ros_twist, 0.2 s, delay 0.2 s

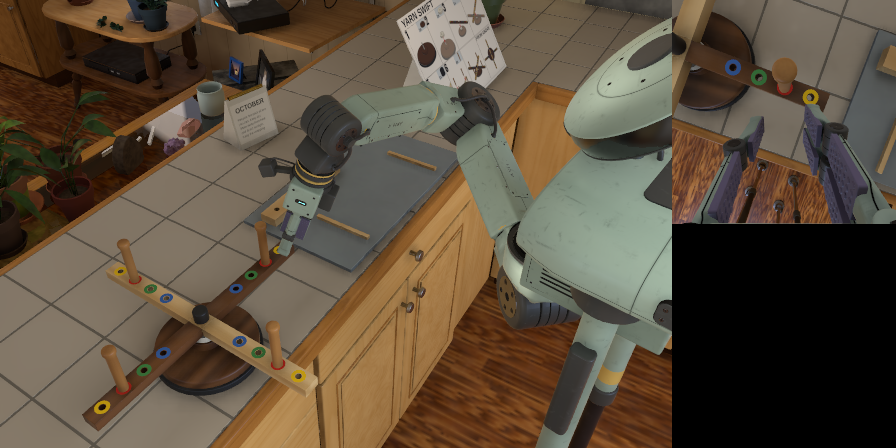R 605 191 154, 29 15 -94, 45 -89 0, 41. Base. Camera -13 738 869, 52 -56 -64, -75 -66 -3

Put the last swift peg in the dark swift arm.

twist: {linear: {x: -0.088, y: -0.044, z: 0.038}, angular: {x: 0.00, y: 0.00, z: 0.00}}
gripper: {position: 0.070}
cmd_vel: {linear: {x: 0.000, y: 0.000}, angular: {z: 0.00}}
